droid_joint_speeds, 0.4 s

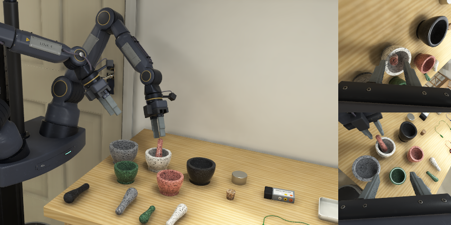R joints -21 15 26 112 -50 42 16, 426 18 236, 55 25 -80, 75 -57 34, 66. L joints 4 22 4 106 -5 30 57, 519 185 117, 39 -30 -87, 75 -44 48, 39. Torso joints 448. Camera 1241 -1147 747, -43 84 -34, 88 48 6

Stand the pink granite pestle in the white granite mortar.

[0.00, 0.00, 0.00, 0.00, 0.00, 0.00, 0.00, 0.40, -0.03, -0.42, 0.02, -0.09, 0.05, 0.50, 0.00, 0.46, 0.000]
